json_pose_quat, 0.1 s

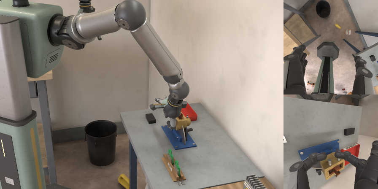R 179 -606 104, 39 31 -87, 68 54 50, 18, tips 0 -19 129, 23 103 129, 0 17 131, -23 103 129. L 484 -33 317, 0 0 -100, 0 -100 0, 126, tips 0 76 145, 23 -74 147, 0 -74 147, -23 -74 147. Base. Camera -1090 -1027 912, 82 35 -46, 40 -92 1
{"right": {"position": [0.179, -0.606, 0.104], "rotation": [0.111, 0.420, 0.871, 0.232], "gripper": 0.018, "thumb": [0.000, -0.019, 0.129], "index": [0.023, 0.103, 0.129], "middle": [0.000, 0.017, 0.131], "ring": [-0.023, 0.103, 0.129]}, "left": {"position": [0.484, -0.033, 0.317], "rotation": [0.001, -1.000, 0.000, 0.001], "gripper": 0.126, "thumb": [0.000, 0.076, 0.145], "index": [0.023, -0.074, 0.147], "middle": [0.000, -0.074, 0.147], "ring": [-0.023, -0.074, 0.147]}, "base": [0.000, 0.000, 0.000]}

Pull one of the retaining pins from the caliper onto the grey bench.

{"right": {"position": [0.183, -0.612, 0.099], "rotation": [0.114, 0.419, 0.870, 0.234], "index": [0.023, 0.102, 0.128], "ring": [-0.023, 0.102, 0.128]}, "left": {"rotation": [0.002, -1.000, 0.000, 0.001]}}
